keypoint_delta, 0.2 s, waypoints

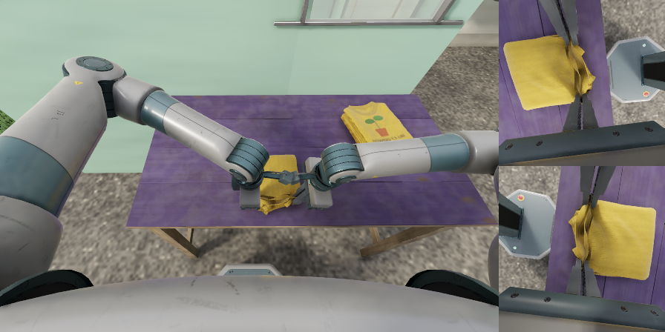R 151 630 268, -16 98 10, 0 -11 99, 5. L 9 611 260, 5 99 10, 0 10 -99, 5. Base. Head 0 58. Camera 651, 0 85 53, 100 0 0

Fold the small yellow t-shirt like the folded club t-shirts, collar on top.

R500501500500499505500501496 L500497496500503467500496533 B500500500
